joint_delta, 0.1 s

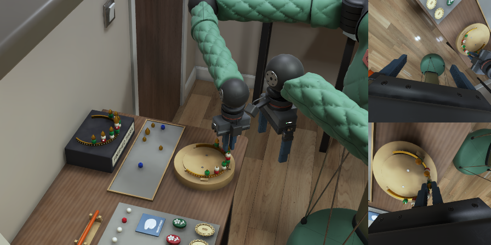R joints 83 38 -95 123 -100 86 -9, 603 -54 891, 0 0 -100, -100 -8 0, 12. L joints 99 55 -85 126 -79 97 -108, 608 207 1120, 0 0 -100, 0 -100 0, 110. Torso joints 661. Base. Camera 1145 1067 1948, -26 -74 -62, -95 31 3

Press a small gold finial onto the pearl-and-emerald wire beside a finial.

R500500500500500500501488 B500500500
